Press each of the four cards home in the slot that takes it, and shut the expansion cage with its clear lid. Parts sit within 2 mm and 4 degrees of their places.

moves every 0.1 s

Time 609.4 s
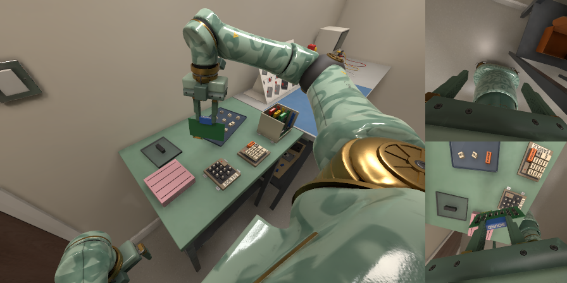C544 R493573347499600496596500473039e563538344 L439648263500600499572500570110e456618197 E456544

R558500528501545499500
R557500528501544499500
R559500529500545498500
R558500528500545498500
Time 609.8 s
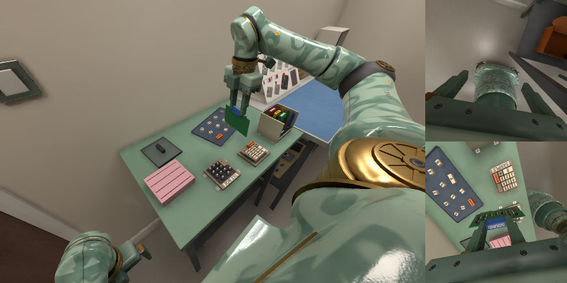C544 R521573361497600497550499414039e584539335 L439648263500600499572500570110e456618197 E456544

R558501528501544499500
R559500528501545499500
R558500527500544498500
R559500528500545498500
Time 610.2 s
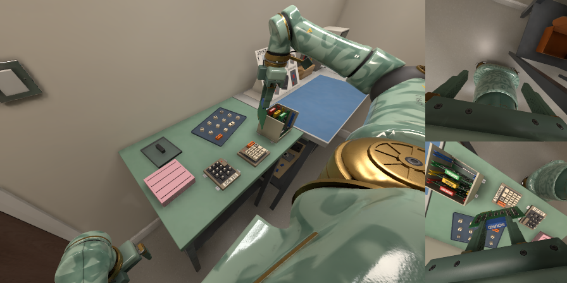C544 R543573372497600499493498400039e596538326 L439648263500600500572500570110e456618197 E456544

R558500529501545499500
R557501527501542499500
R554503525501535498500
R548504523501525498500
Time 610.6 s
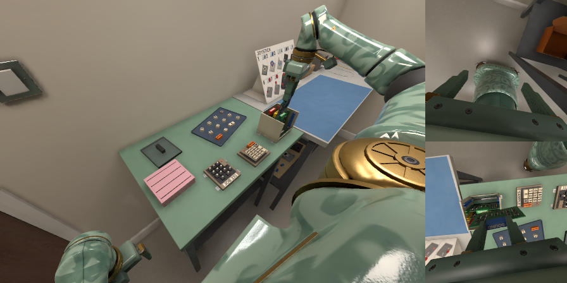C544 R568574384497600500435498424039e600538321 L439648263500600500572500570110e456618197 E456544

R535505517500514499500
R522506510500505499500
R510504505
hold
